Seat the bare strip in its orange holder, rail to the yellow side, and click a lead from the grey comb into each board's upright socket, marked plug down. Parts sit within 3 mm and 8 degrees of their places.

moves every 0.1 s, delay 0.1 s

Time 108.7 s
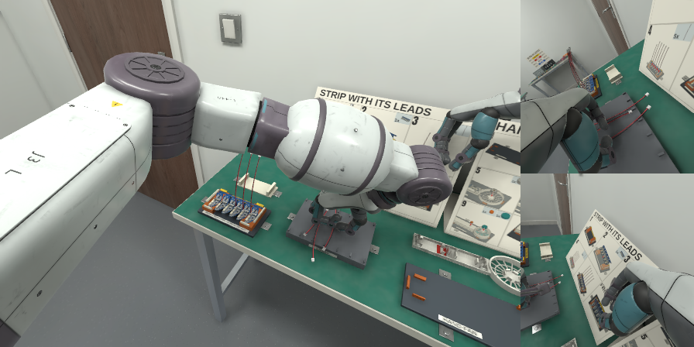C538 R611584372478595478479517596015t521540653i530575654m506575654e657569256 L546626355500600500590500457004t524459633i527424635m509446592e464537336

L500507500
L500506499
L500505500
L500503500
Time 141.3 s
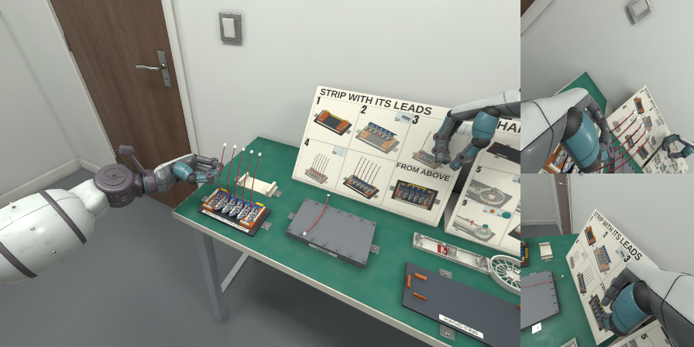C538 R611583371478595478479517596015t521540653i530575654m506575654e657569256 L475605383598507480482478404000t524451633i528434635m509444579e356598272

L500502499506501512500t500507500i499492500m500502509
L500507498509501518500t500505500m500502509e488470508
L499511497510501520500m500500507e489469508
L499512497510501519500t500501500m500499505e492474507
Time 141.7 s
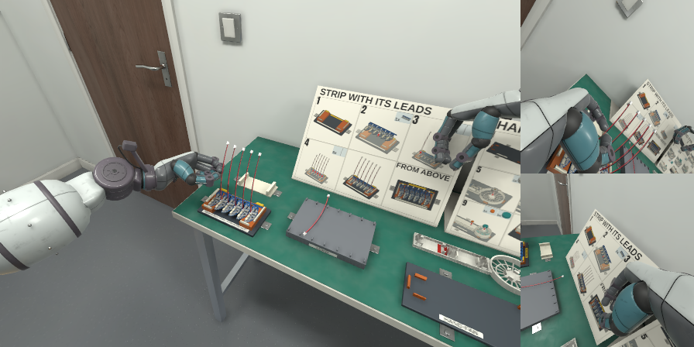C538 R611583371478595478479517596015t521540653i530575654m506575654e657569256 L475608382594528480484484403001t524458633i527426635m509447588e352588275

L499514497509501518500e494479506
L500514497508501517500m500500502e496482507
L500514498508501516500
L501514498507501515500
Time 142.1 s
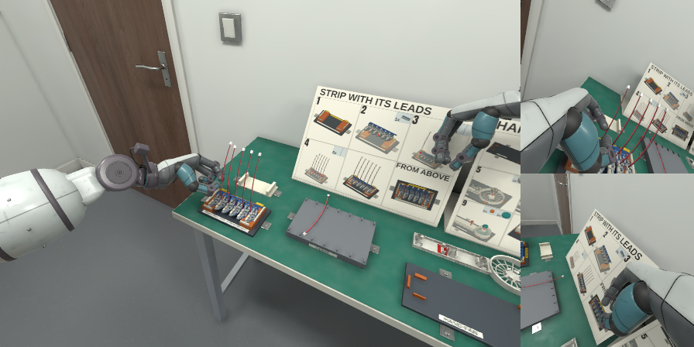C538 R611583371478595478479517596015t521540653i530575654m506575654e657569256 L474615381583553484485493401002t524458633i527425635m509446592e350581277

L501514498507501515500
L501513498506501513500
L500512498504501509500
L500511499
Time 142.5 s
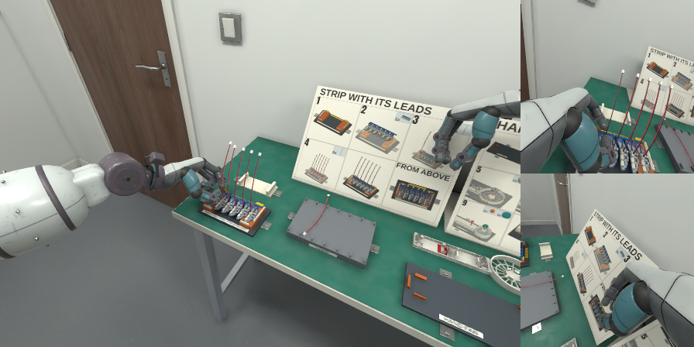C538 R611583371478595478479517596015t521540653i530575654m506575654e657569256 L474621380571569488484499401002t524458633i527425635m509446593e350579279

L500508500
L500505500
hold
hold
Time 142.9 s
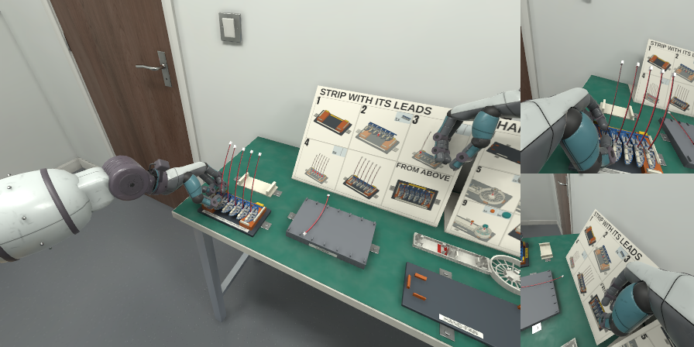C538 R611583371478595478479517596015t521540653i530575654m506575654e657569256 L474624380570571488484500401002t524458633i527425635m509446593e351580279

hold
L498501499t500496500i500503500
L497502499t500495500i500505500
L498502499
Lt500496500i500505500
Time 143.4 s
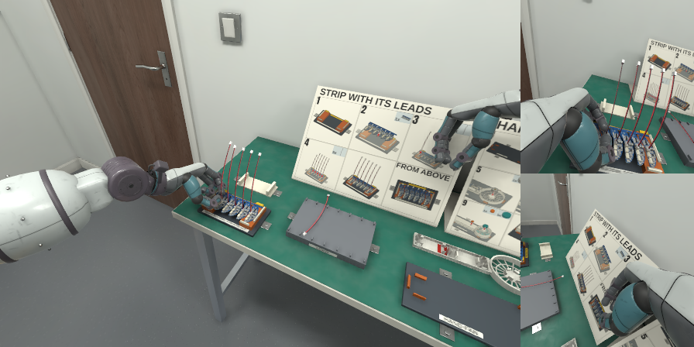C538 R611583371478595478479517596015t521540653i530575654m506575654e657569256 L473625380570571488484500401000t524455633i527429635m509446593e350580278

L500502500t500497500i501505500
L500502500t500497500
L500504500t500496500i500503500
L500505500t500500499i500501500
